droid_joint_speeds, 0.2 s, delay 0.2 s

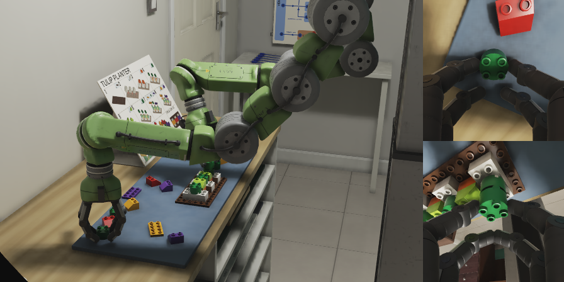R joints -10 -12 75 27 140 144 -105, 419 -72 88, -38 21 -90, -48 -88 0, 24, tips 19 -20 146, 18 21 147, -18 5 141, -18 -5 141. L joints 14 28 4 66 139 120 152, 572 322 33, 0 0 -100, -89 -46 0, 28, tips 18 22 148, 18 -22 148, -18 -16 147, -18 17 146. Torso joints 727. Base. Camera -14 1462 724, 26 -90 -34, -96 -28 1

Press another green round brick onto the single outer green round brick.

[0.01, -0.02, -0.06, 0.04, 0.04, -0.06, 0.02, 0.92, 0.000, 0.000, 0.000, 0.000, 0.000, 0.000, 0.000, 0.000, 0.000, 0.000, 0.000, 0.000, -0.01, -0.05, 0.09, 0.09, -0.12, 0.20, -0.11, 0.92, 0.000, -0.063, -0.043, 0.000, 0.087, -0.068, 0.000, 0.084, -0.063, 0.000, -0.085, -0.058, 0.000, 0.000, 0.000, 0.00]
